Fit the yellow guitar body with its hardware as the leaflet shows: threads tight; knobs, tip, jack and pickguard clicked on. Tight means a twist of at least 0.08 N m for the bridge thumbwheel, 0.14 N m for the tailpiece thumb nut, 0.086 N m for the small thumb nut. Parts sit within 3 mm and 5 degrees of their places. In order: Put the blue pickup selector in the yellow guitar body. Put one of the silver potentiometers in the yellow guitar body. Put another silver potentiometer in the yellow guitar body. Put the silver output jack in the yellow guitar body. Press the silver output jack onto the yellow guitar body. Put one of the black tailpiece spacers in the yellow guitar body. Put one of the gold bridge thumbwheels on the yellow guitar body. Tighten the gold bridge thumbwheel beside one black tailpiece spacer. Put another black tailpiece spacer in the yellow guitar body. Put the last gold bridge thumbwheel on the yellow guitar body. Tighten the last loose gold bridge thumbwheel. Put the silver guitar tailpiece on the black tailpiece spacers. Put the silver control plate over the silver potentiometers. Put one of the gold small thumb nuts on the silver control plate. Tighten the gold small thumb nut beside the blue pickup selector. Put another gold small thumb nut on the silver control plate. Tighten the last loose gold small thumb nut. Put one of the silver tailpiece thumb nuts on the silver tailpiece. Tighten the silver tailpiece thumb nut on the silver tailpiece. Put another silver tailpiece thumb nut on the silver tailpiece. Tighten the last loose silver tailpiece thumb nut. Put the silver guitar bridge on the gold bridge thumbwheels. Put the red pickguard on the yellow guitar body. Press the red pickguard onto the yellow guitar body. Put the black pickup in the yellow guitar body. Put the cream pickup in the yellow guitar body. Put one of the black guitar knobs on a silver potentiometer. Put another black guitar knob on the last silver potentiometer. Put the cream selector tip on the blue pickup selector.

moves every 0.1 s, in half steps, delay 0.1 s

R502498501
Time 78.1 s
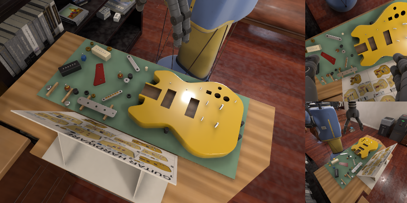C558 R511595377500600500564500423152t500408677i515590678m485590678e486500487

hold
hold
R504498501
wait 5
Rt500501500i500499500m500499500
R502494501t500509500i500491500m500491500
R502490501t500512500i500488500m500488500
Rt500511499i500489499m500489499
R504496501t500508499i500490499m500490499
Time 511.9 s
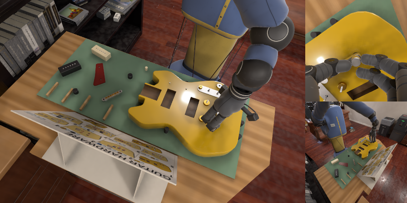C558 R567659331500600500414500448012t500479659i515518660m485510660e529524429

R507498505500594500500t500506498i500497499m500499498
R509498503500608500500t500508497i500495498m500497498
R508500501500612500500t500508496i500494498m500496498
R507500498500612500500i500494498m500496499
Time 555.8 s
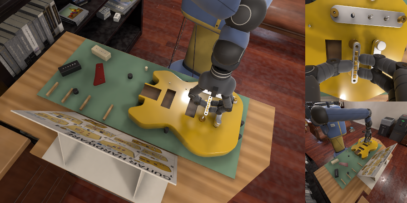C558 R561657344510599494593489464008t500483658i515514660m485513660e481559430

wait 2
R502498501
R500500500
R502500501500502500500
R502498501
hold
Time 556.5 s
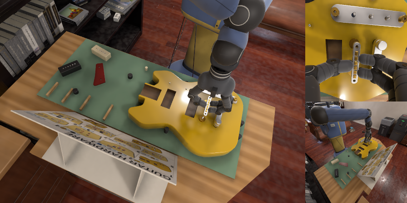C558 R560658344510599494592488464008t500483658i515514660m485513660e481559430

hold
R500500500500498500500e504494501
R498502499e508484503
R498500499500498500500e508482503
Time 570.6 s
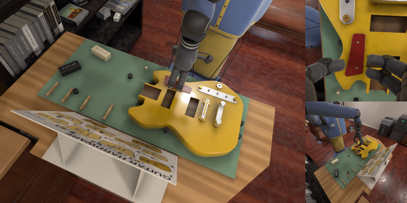C558 R536655372500600501461501408040t500468659i515530661m485530661e466542451

R505498468500478500500e526494481
R507498462500472500500
R507502468500472500500
R505518480500472500500
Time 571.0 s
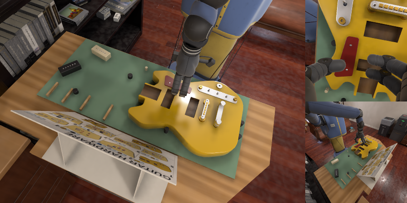C558 R537655365501600501477501403040t500468658i515531661m485530661e470540449

R501530490500472500500
R503532497498474499500
R504524501498478499500
R503512503
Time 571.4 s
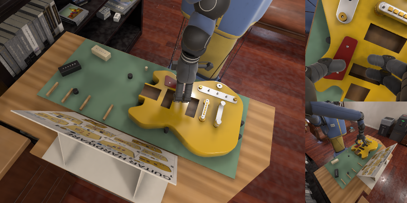C558 R537662363501600501496501400040t500468658i515531661m485530661e472543446

hold
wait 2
R501500498
R501502498
R503506499
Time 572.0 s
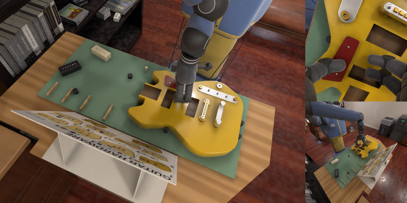C558 R537663364501600501499501400040t500468658i515531661m485530661e472544446

R504508499e502504494
R502508501
R502508501
R502510501t500500501
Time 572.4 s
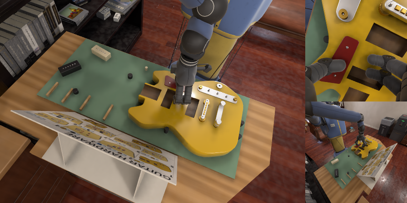C558 R536664363501600501499501400039t500469658i515531661m485530661e472544445

R503514499
R503518499
R503520499t500499503
R503524499t500499504
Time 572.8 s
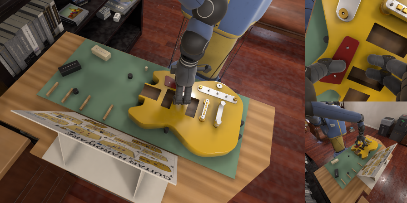C558 R536665363501600502499502400039t500469656i515531661m485530661e472545444

R503526499t500499505
R503498499500500500500t500499505
hold
Rt500499504
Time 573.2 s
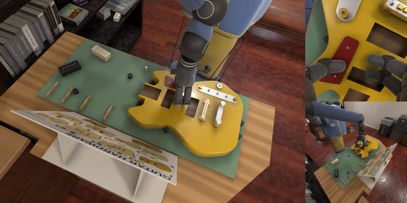C558 R536665363501600503499503400039t500469658i515530660m485530660e473545444

R503504503496500501500
hold
hold
R504478501t500496503i500502500m500502500
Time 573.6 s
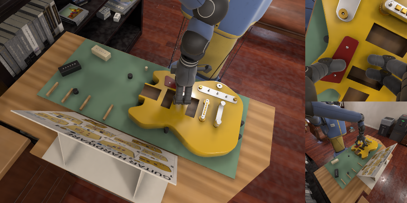C558 R536664363501600502499502400039t500469659i515531660m485531660e472545444

R499452502t500489508i500511510m500511510
R485446507498490499500t500484513i500518517m500518517e490468528
R462462516498476499500t500475513i500518513m500518513e481472536
R431480522498460499500i500518507m500518507e466478548
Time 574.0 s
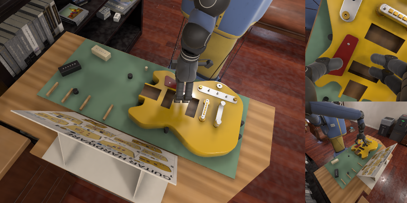C558 R535657364501600501502501400061t500458668i515542671m485542671e472540448

R403490527500448500500e454484558
R389496531500440500500e452484564
R388498535500438500500e454486564
R391498534499438502500e458486564
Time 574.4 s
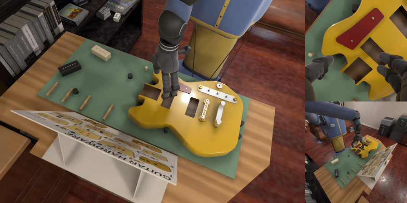C558 R516655369501600501537500407097t500439677i515559678m485559678e463536460

R389498533499438502500e462488561
R387498532499438502500e466488560
R387498532499438502500e469490559
R389498533499438502500e463502557
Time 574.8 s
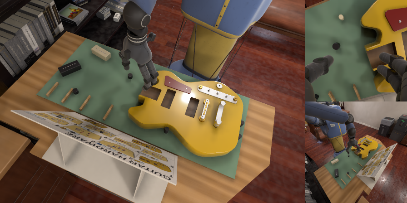C558 R492655376501600500574499432098t500439676i515560678m485560678e455532474

R391498534499438502500e454522554
R388498535499436502500e457522551
R387500532499438502500e455530550
R389498533499438504500e463524544
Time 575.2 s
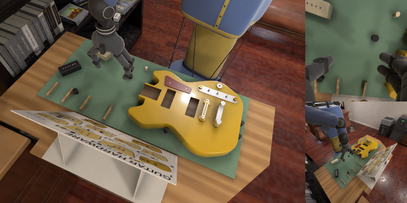C558 R468656383502600500596498472098t500439676i515560678m485560678e446534486

R388500535499438504500e475512542
R391498534499438504500e480508538
R391500532499438502500e474526533
R396508529499440502500e471532528
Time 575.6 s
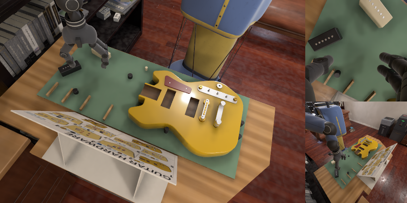C558 R444656390501600499598499518098t500439676i515560678m485560678e440537497

R410520526499448504500e469542521
R443528516501462504500e474542508
R476530508501478503500e484534498
R497516501499490502500e494516494
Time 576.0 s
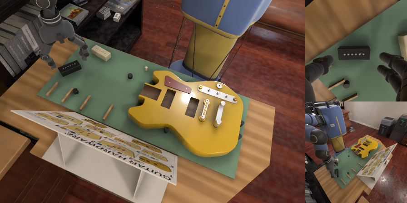C558 R426659395501600499586500550098t500439676i515560678m485560678e434544502

hold
hold
hold
R502510501502500501500
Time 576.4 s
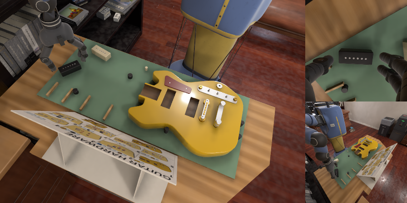C558 R424662395501600499583500556098t500439676i515560678m485560678e433545502

R504522499504500501500
R504524499
R504520499
R504510501
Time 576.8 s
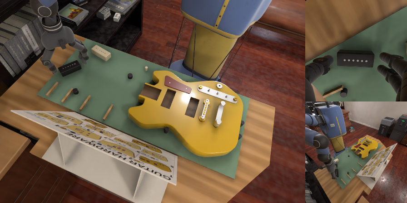C558 R424666395500600500583500556098t500439676i515560678m485560678e433547500

hold
hold
hold
Rt500506500i500495500m500495500
Rt500507500i500494500m500494500
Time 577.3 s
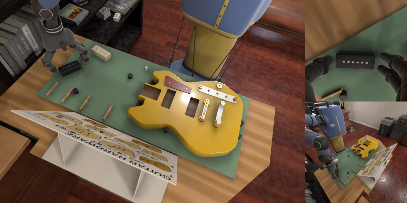C558 R424668395500600500583500556098t500439676i515560678m485560678e433548500

Rt500505500
Ri500494500m500495500
R503496499t500496500i500495500m500495500
Ri500495500m500495500
